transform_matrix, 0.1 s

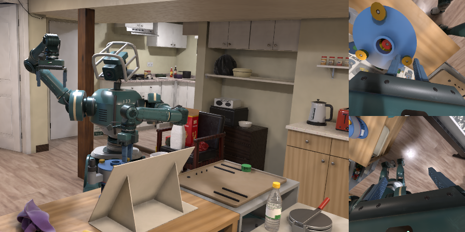R 297 -292 467, 0 0 -100, 0 -100 0, 110. L 521 89 176, 0 -1 -100, -90 44 -1, 35. Base. Camera 2033 154 652, -98 9 -18, 8 100 5
right matrix: 1.000 0.000 0.000 0.297 0.000 -1.000 0.000 -0.292 0.000 0.000 -1.000 0.467; gripper: 0.110
left matrix: -0.439 -0.899 0.002 0.521 -0.899 0.439 -0.010 0.089 0.008 -0.006 -1.000 0.176; gripper: 0.035
base: 0.000 0.000 0.000

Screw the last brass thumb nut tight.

left matrix: 0.021 -1.000 0.006 0.521 -1.000 -0.021 -0.006 0.089 0.006 -0.006 -1.000 0.176
